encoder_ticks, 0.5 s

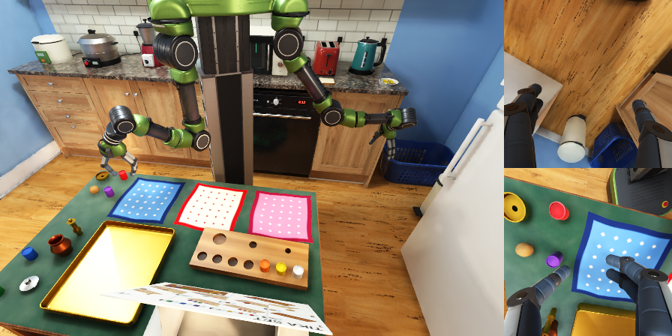R joints 61 -10 142 -23 -98 -152, 192 -511 906, 0 0 -100, 17 99 0, 51, tips 0 -35 145, 12 34 147, -12 34 147. L joints 65 32 63 -38 -110 -73, 253 740 772, 0 0 -100, -100 0 0, 126, tips 0 75 145, 12 -74 147, -12 -74 147. Torso joints 561. Base. Camera 1066 -264 1534, -74 25 -63, 32 95 0
2745,1939,3662,1781,928,315,51,0,-35,145,12,34,147,-12,34,147,2786,2408,2770,1613,797,1212,126,0,75,145,12,-74,147,-12,-74,147,561,0,0,2048

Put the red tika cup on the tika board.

2908,1938,3640,1789,955,316,52,0,-35,145,12,34,147,-12,34,147,2786,2408,2770,1613,797,1212,126,0,75,145,12,-74,147,-12,-74,147,561,0,0,2048
